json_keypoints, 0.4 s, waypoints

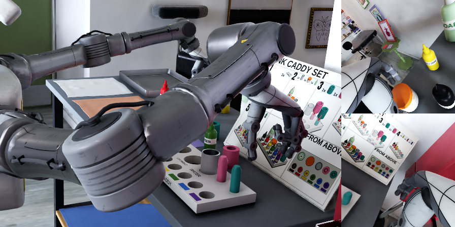R 528 -429 173, 0 0 -100, 100 -9 0, 62, tips 12 12 134, 26 90 135, 7 89 135, -11 43 71. L 872 392 64, 0 0 -100, -94 34 0, 72, tips 11 -7 134, 26 -95 135, 6 -96 135, -11 -44 71. Base. Camera -56 -1136 525, 44 85 -31, 90 -44 6
{"right": {"points": [527.8, -428.8, 293.3, 487.3, -425.0, 173.2, 568.6, -432.0, 173.3], "thumb": [12.2, 11.6, 134.2], "index": [25.8, 89.7, 135.4], "middle": [6.6, 89.3, 135.1], "ring": [-10.8, 43.2, 71.5]}, "left": {"points": [872.5, 391.4, 183.6, 829.2, 407.6, 63.6, 915.8, 375.9, 63.5], "thumb": [11.4, -6.9, 133.8], "index": [25.6, -95.1, 135.1], "middle": [6.4, -95.5, 135.2], "ring": [-10.8, -43.5, 71.4]}, "base": [0.0, 0.0, 0.000]}

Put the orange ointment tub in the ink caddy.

{"right": {"points": [527.7, -428.6, 293.4, 487.2, -424.8, 173.4, 568.5, -431.9, 173.5], "thumb": [12.5, 12.2, 134.3], "index": [25.8, 89.1, 135.4], "middle": [6.6, 89.2, 135.1], "ring": [-10.8, 43.2, 71.6]}, "left": {"points": [871.3, 392.5, 171.7, 827.8, 408.5, 51.7, 914.9, 376.5, 51.8], "thumb": [11.2, -6.5, 133.7], "index": [25.6, -95.3, 135.1], "middle": [6.4, -95.7, 135.3], "ring": [-10.8, -43.1, 71.5]}}
